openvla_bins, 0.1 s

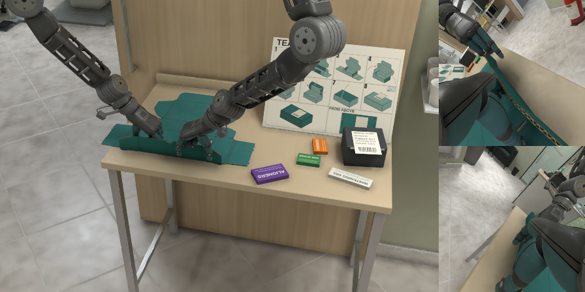R -75 26 1584, 1 74 68, -98 -13 17, 53, tips 16 1 125, 15 94 126, 6 44 74, -10 40 66. L -220 -5 1698, 8 66 74, -91 -26 33, 72, tips 15 13 123, 13 -106 123, 6 -44 74, -10 -40 66. Base. Camera 1807, -1 -81 -59

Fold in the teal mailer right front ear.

128 128 128 128 128 128 142 128 128 128 128 128 128 128 128 128 128 128 128 128 129 129 128 128 128 189 128 128 128 128 128 128 128 128 128 128 128 128 128 128 128
